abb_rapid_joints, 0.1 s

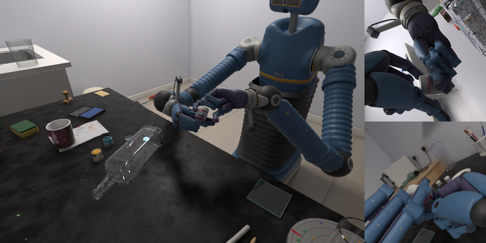R joints 77 13 -40 72 110 -45 29, 923 126 157, -38 92 -5, 92 38 8, 0, tips 16 42 143, 15 53 142, 6 36 69, -9 35 59. L joints 61 21 -25 107 26 -41 -70, 950 132 194, 99 15 3, -15 98 -12, 33, tips 16 -9 144, 15 -79 142, 6 -34 80, -9 -32 70. Torso joints 135. Camera 1340 444 459, -59 -63 -50, -72 69 -1
T_ROB_R: MoveAbsJ [76.9,13.3,-40.2,71.9,110.2,-45.5,28.8], vmax, fine, tool0;
T_ROB_R: g_MoveTo 0.0;
T_ROB_R: Set_thumb [15.9,41.8,142.5];
T_ROB_R: Set_index [14.7,52.7,142.0];
T_ROB_R: Set_middle [6.4,36.0,68.7];
T_ROB_R: Set_ring [-8.9,35.1,58.7];
T_ROB_L: MoveAbsJ [61.2,21.4,-25.2,107.2,25.6,-40.5,-69.7], vmax, fine, tool0;
T_ROB_L: g_MoveTo 32.5;
T_ROB_L: Set_thumb [16.2,-9.3,144.2];
T_ROB_L: Set_index [14.8,-79.3,141.9];
T_ROB_L: Set_middle [6.0,-34.3,79.6];
T_ROB_L: Set_ring [-8.8,-31.6,70.1];
Set_torso [135.3];

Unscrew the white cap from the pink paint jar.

T_ROB_R: Set_thumb [15.2,48.6,141.5];
T_ROB_R: Set_index [15.8,44.8,139.1];
T_ROB_R: Set_middle [7.1,36.0,67.9];
T_ROB_R: Set_ring [-8.9,35.1,58.6];
T_ROB_L: g_MoveTo 32.6;
T_ROB_L: Set_thumb [15.1,-8.9,144.1];
T_ROB_L: Set_index [14.2,-78.4,141.9];
T_ROB_L: Set_middle [6.1,-34.4,80.3];
T_ROB_L: Set_ring [-8.8,-31.4,69.8];
